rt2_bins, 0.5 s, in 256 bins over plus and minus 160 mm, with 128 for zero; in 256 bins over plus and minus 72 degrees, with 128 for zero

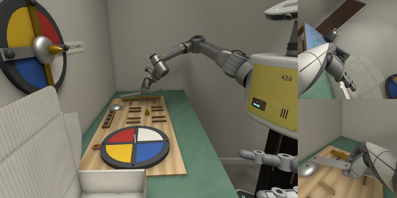R 485 -639 106, 50 -7 -86, -10 -99 2, 14, tips 15 29 134, 16 71 135, 7 48 68, -11 47 60. L 537 296 250, 81 -59 2, -58 -81 -9, 104, tips 9 10 133, 25 -112 135, 6 -113 135, -11 -113 131. Base. Camera 747 447 452, -26 -90 -34, -96 29 -4

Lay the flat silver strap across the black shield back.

0 157 211 129 129 134 159 255 128 128 128 128 128 128 128 128 128 128 128 128 128 128 128 128 128 128 0 128 128 128 128 128 128 128 128 128 128 128 128 128 128 128
